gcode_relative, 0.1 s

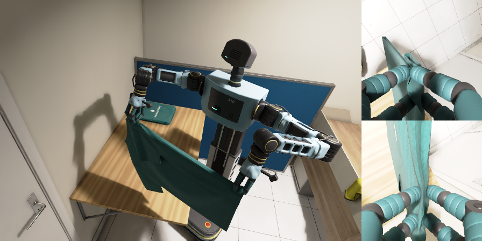R 496 -298 557, 34 0 -94, 94 0 34, 2, tips 17 -6 131, 19 12 131, -19 8 132, -19 -9 132. L 496 305 556, 34 0 -94, 94 0 34, 0, tips 18 -5 127, 19 -20 129, -19 -12 132, -19 4 132. Base. Camera 1049 390 1259, -64 -46 -62, -63 77 8

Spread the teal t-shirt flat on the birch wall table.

T1 G91 G1 X0.0 Y0.0 Z0.0 A0.0 B0.0 C0.0 S0.0
M100 (base) 3.7 4.9 -2.9
